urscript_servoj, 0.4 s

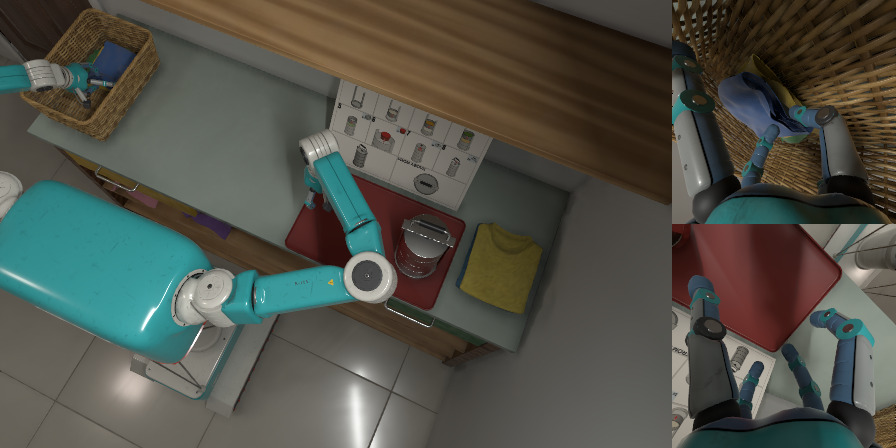R joints 85 86 -68 116 105 -91 -29, 403 -344 189, 1 0 -100, 19 98 0, 79, tips 0 -87 116, 44 0 123, 0 5 122, -45 0 123. L joints 77 93 -97 109 -118 33 -119, 515 467 52, 58 0 -81, -80 -14 -58, 20, tips 0 17 123, 96 0 109, 0 -16 123, -88 0 115. Torso joints 379. Base. Camera -44 -583 1330, 31 14 -94, 40 -92 0
servoj([1.4904, 1.4988, -1.1941, 2.0271, 1.8342, -1.5925, -0.5106]) # right
rq_move(95) # right
set_thumb([0.000, -0.087, 0.116]) # right
set_index([0.044, 0.000, 0.123]) # right
set_middle([0.000, 0.005, 0.122]) # right
set_ring([-0.045, 0.000, 0.123]) # right
servoj([1.3358, 1.6157, -1.6892, 1.9001, -2.0636, 0.5773, -2.0762]) # left
rq_move(215) # left
set_thumb([0.000, 0.017, 0.123]) # left
set_index([0.096, 0.000, 0.109]) # left
set_middle([0.000, -0.016, 0.123]) # left
set_ring([-0.088, 0.000, 0.115]) # left
set_torso([0.379])
set_base([0.000, 0.000, 0.0000])

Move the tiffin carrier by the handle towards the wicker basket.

set_thumb([0.000, -0.087, 0.115]) # right
set_index([0.045, 0.000, 0.124]) # right
set_ring([-0.045, 0.000, 0.124]) # right
servoj([1.3430, 1.6157, -1.6920, 1.8991, -2.0317, 0.5878, -2.1001]) # left
set_ring([-0.090, 0.000, 0.114]) # left
